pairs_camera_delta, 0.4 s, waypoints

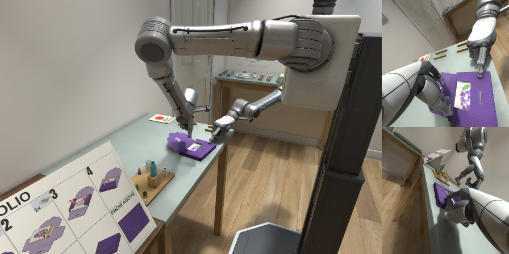R 136 78 1262, -30 93 20, -76 -10 -65, 0, tips 27 86 102, 31 119 131, 5 43 70, -11 41 63. L -8 38 1166, 0 93 37, 11 37 -92, 17, tips 16 -27 122, 18 -73 124, 7 -47 80, -11 -43 72. Base. Camera 1398, 1 -91 -41

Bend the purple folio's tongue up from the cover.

R: position x=+0 y=+1 z=+1 rotation rx=+0.2 ry=+0.0 rz=-0.2 thumb thumb_x=+0 thumb_y=-1 thumb_z=+1 index index_x=+1 index_y=-3 index_z=+1 middle middle_x=+0 middle_y=+0 middle_z=-1 ring ring_x=+0 ring_y=+0 ring_z=+0 | L: position x=-39 y=-13 z=+13 rotation rx=-5.6 ry=-14.5 rz=-7.8 grip=-1 thumb thumb_x=+0 thumb_y=-1 thumb_z=+0 index index_x=+0 index_y=+0 index_z=+0 middle middle_x=+0 middle_y=+0 middle_z=-1 ring ring_x=+0 ring_y=+0 ring_z=-1 | base forward=+0 left=+0 turn_left=+0.0
